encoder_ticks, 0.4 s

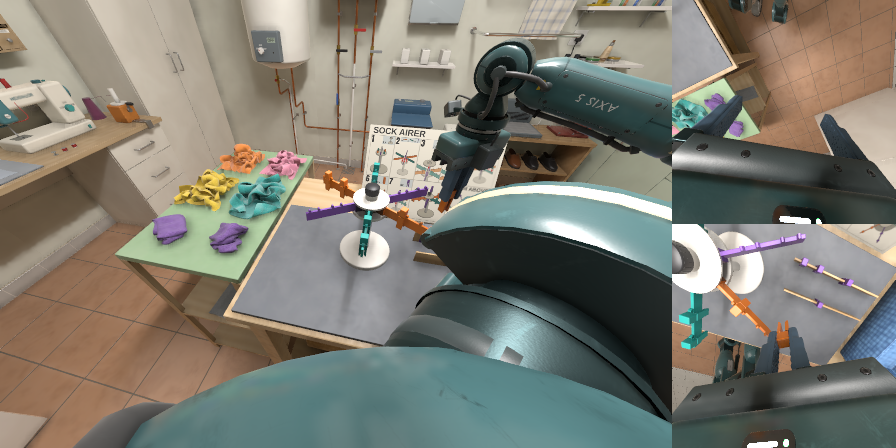R joints 78 119 -62 128 -74 101 32, 210 -470 276, 0 0 -100, -35 -94 0, 15. L joints -25 142 59 87 -43 107 -138, 387 228 507, 0 0 -100, 0 100 0, 110. Torso joints 442. Base. Head -42 44. Camera 90 -55 544, 54 -48 -69, -67 -74 0
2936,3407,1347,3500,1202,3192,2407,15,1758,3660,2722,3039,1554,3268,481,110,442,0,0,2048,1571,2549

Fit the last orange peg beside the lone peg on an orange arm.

2939,3371,1363,3575,1228,3185,2222,0,1758,3660,2722,3039,1554,3268,481,110,442,0,0,2048,1572,2548
